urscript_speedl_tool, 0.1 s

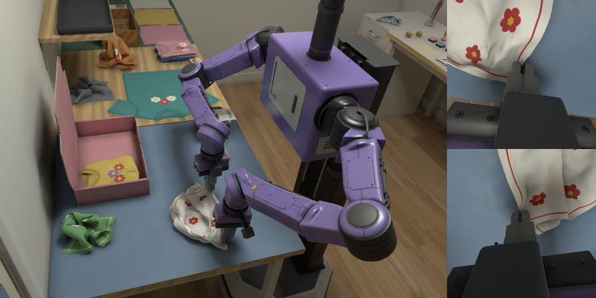R 19 849 826, 0 100 0, -92 0 -40, 2. L 71 883 655, -10 99 -2, 98 11 19, 5. Base. Camera 896, 5 64 76, 100 -7 0

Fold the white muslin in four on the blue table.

speedl(in_tool([0.000, 0.000, 0.000, 0.00, 0.00, 0.00]), a=5) # right
rq_move(240) # right
speedl(in_tool([0.000, -0.008, -0.004, 0.00, 0.00, 0.00]), a=5) # left
rq_move(240) # left
set_base([0.000, 0.000, 0.00])
